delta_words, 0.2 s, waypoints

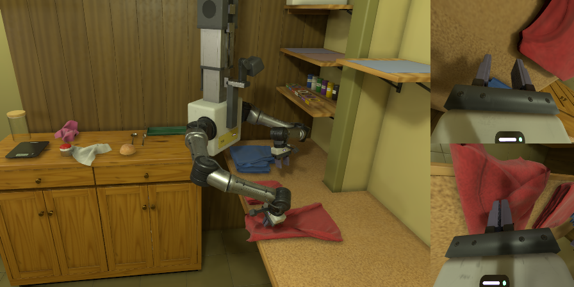R 241 844 1127, -19 91 37, -42 -41 81, 3. L 377 767 1537, 18 98 -11, -87 10 -49, 40. Base. Camera 891, 1 39 92, 100 -2 0

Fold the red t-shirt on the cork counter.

R down 6 near 7 tipaway 1 tipleft 1 close 2 L right 0 B500500500
